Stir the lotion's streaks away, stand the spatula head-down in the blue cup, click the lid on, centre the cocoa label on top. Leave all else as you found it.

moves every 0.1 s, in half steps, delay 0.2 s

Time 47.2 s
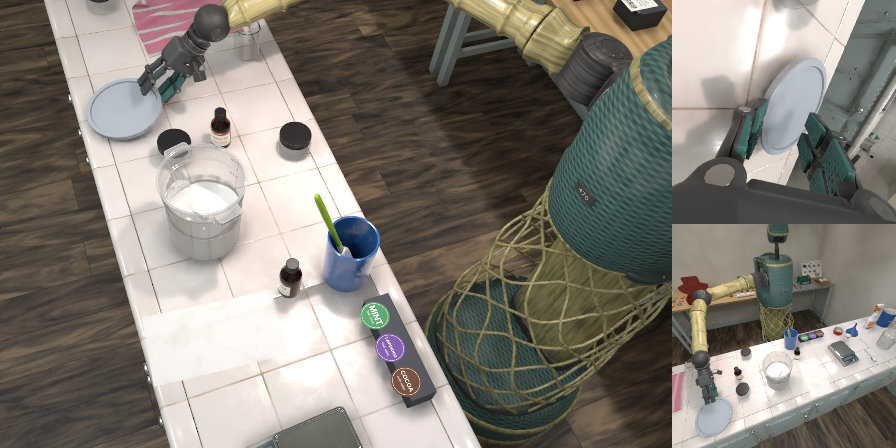C556 R424818557434571474434429474050e572744611

R477448487484500537500
R477454487485500535500
R479466487489498528500
R481478486491498522500
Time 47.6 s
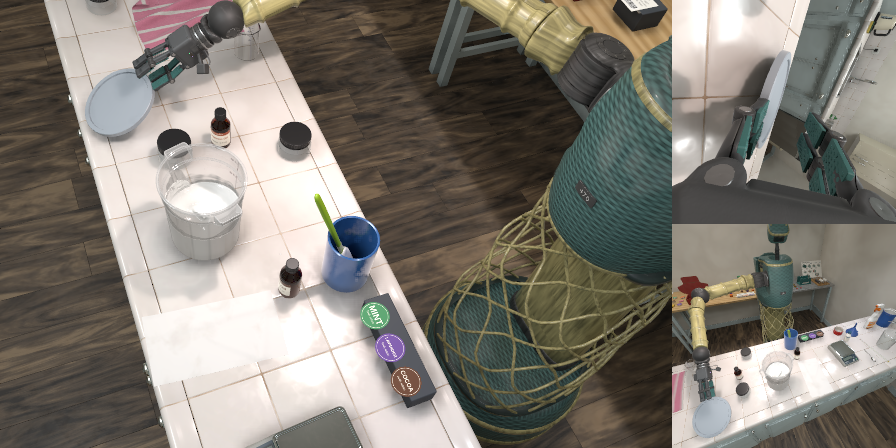C556 R421805555419549468455413482049e576744616

R481482488492498519500
R481484492492500519500
R482484490492500519500
R483486493492500519500
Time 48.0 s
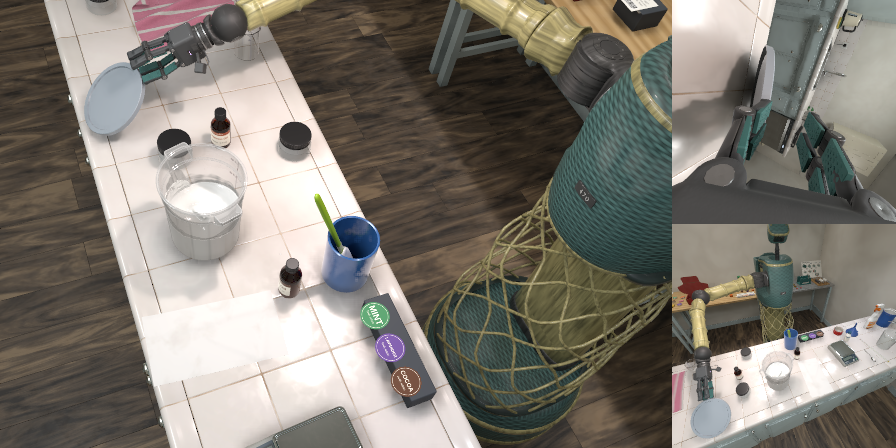C556 R418799553413533465469406487047e577751617

R483484495493500517500
R483484493493500515500
R484482491493500515500
R485484493495500517500
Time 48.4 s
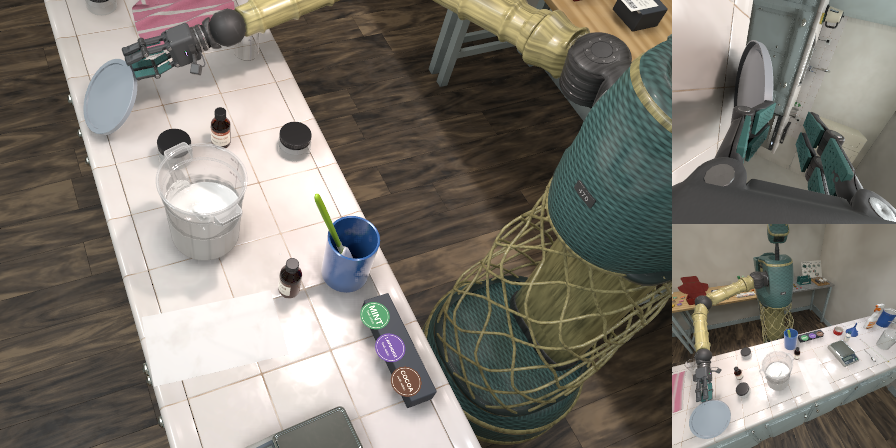C556 R416796552410523464478403492047e578763616

R483484493494500519500
R482484490492500519500
R481486494493500517500
R481494494495500515500
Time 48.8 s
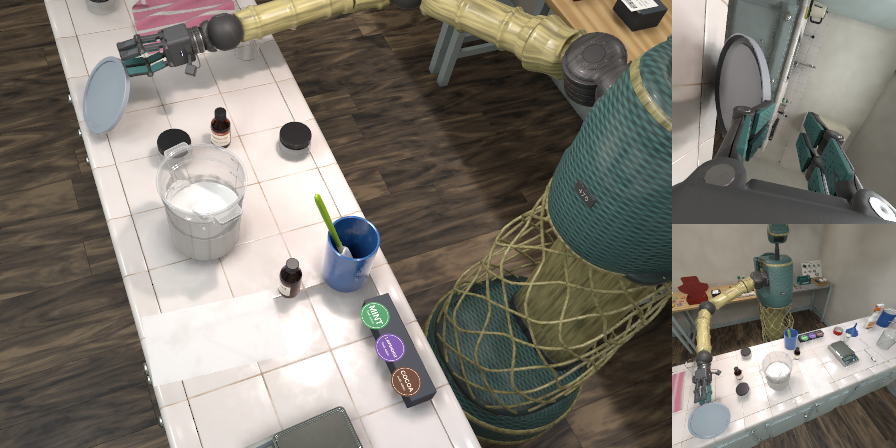C556 R413792550408511463490401496047e578777613

R481502492496500511500
R486514491
R492516493501502498500
R502516494503500490500
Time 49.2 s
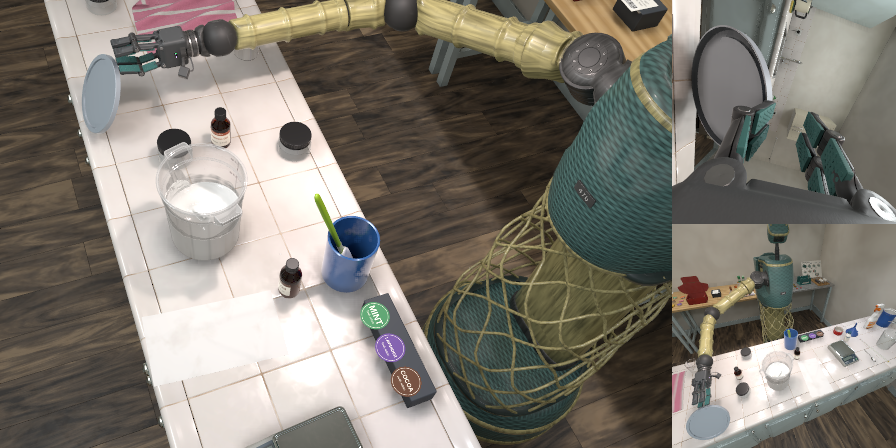C556 R409792550407502462499400499048e576787608

R507512498507500485500
R510512501507500483500
R512516502507500485500
R514516502507500485500e497426516
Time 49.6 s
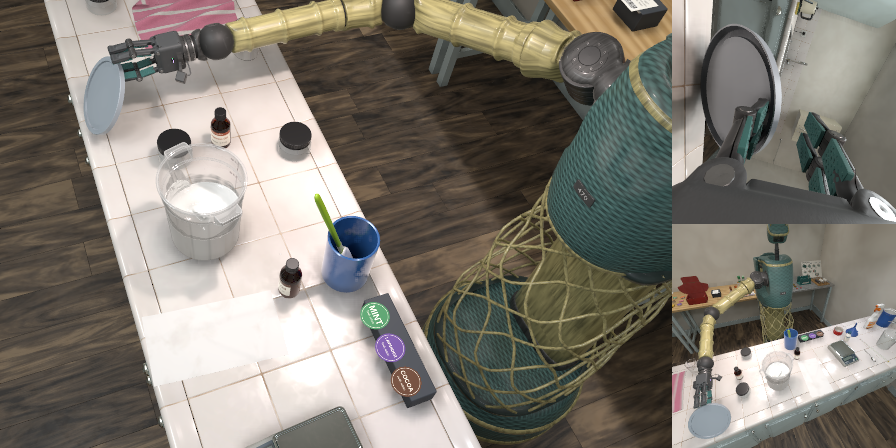C556 R408796549408510463491400497049e575777610

R516516501507500485500
R515514505507500485500
R515516500506500487500
R513514500506500487500
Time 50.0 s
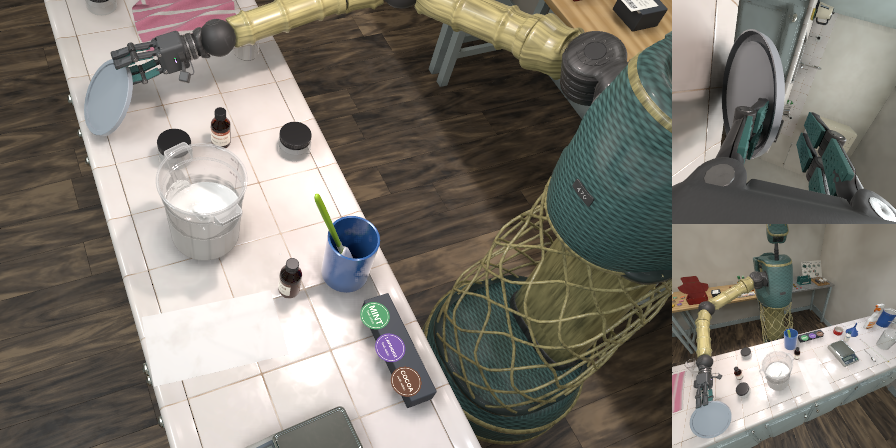C556 R411801550410522464479403492049e574763612

R511518499506498487500
R510516501506500487500
R513520500507500485500
R515522500507500485500
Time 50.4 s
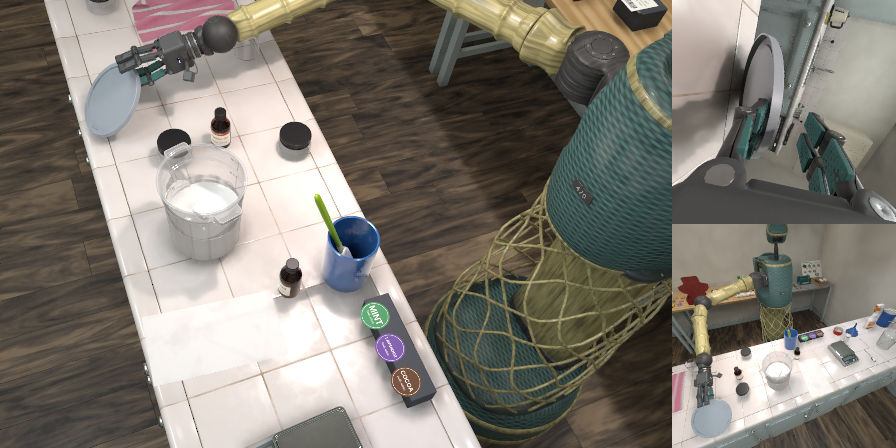C556 R413804551412530464472405489049e572751612

R515522500507500485500
R516528503507500485500
R515528505507500485500
R513526504505500489500
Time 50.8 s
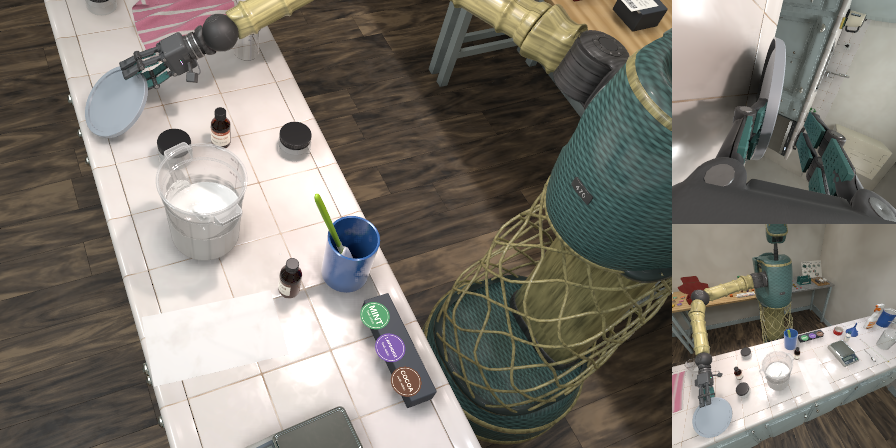C556 R415809552415541466462409485049e569738608

R508512500
hold
hold
R500502500501500498460
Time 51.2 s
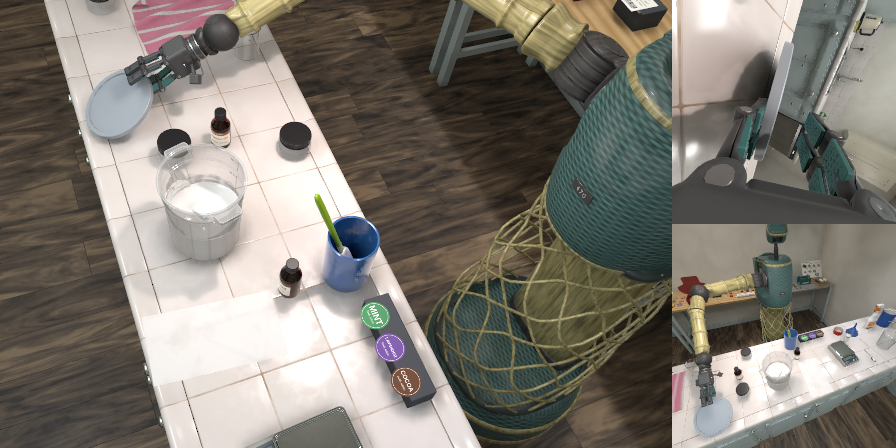C556 R417812553418546467457411482049e568733605

R499504502501500498460
R499502502500500500460
R501502502500500500465
hold
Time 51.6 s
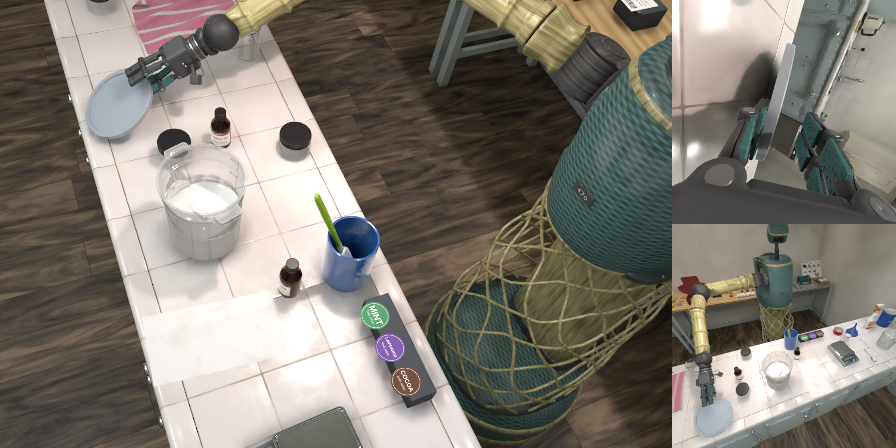C556 R417813553418547467456412482023e567732604

hold
hold
hold
hold
